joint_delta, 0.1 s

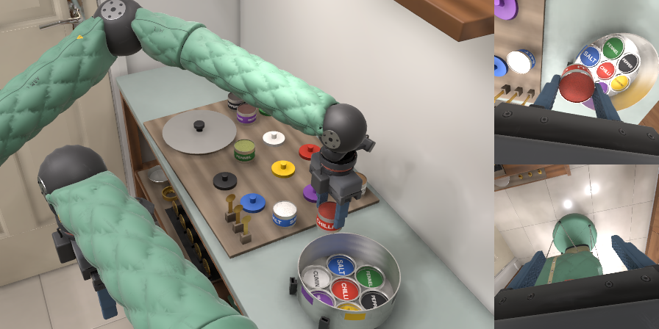R joints 130 45 -87 144 -48 86 -82, 348 -101 261, 0 0 -100, 0 -100 0, 110. L joints 115 19 -110 87 114 -81 62, 825 -38 148, 0 0 -100, 0 -100 0, 53. Torso joints 467. Base. Camera 283 -725 975, 35 69 -63, 89 -45 1

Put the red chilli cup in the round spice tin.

R501499500499501500500500 L496456508476506503520490 B500500500
